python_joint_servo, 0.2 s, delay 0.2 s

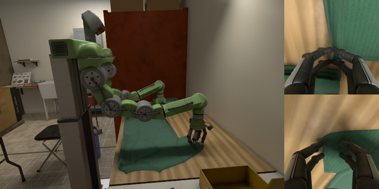R joints -2 24 40 39 134 129 -75, 623 -177 30, 0 0 -100, -86 -51 0, 42, tips 19 -29 147, 18 29 147, -18 29 147, -18 -29 146. L joints 15 -14 72 50 50 -133 34, 503 308 33, 5 0 -100, -100 1 -5, 0, tips 18 9 144, 18 -6 143, -18 -7 143, -18 7 143. Torso joints 660. Base. Camera 273 -935 533, 5 97 -25, 100 -6 -5
right.servo_j([-0.038, 0.419, 0.693, 0.680, 2.335, 2.244, -1.306])
right.gripper.move(0.042)
right.move_thumb(0.019, -0.029, 0.147)
right.move_index(0.018, 0.029, 0.147)
right.move_middle(-0.018, 0.029, 0.147)
right.move_ring(-0.018, -0.029, 0.146)
left.servo_j([0.264, -0.242, 1.251, 0.881, 0.870, -2.325, 0.589])
left.gripper.move(0.000)
left.move_thumb(0.018, 0.009, 0.144)
left.move_index(0.018, -0.006, 0.143)
left.move_middle(-0.018, -0.007, 0.143)
left.move_ring(-0.018, 0.007, 0.143)
torso.move(0.660)
base.move(0.000, 0.000, 0.000)

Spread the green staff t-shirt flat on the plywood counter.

right.servo_j([-0.037, 0.426, 0.655, 0.684, 2.363, 2.199, -1.279])
right.move_middle(-0.018, 0.029, 0.146)
left.move_thumb(0.018, -0.010, 0.134)
left.move_index(0.018, 0.019, 0.127)
left.move_middle(-0.018, 0.020, 0.127)
left.move_ring(-0.018, -0.019, 0.127)
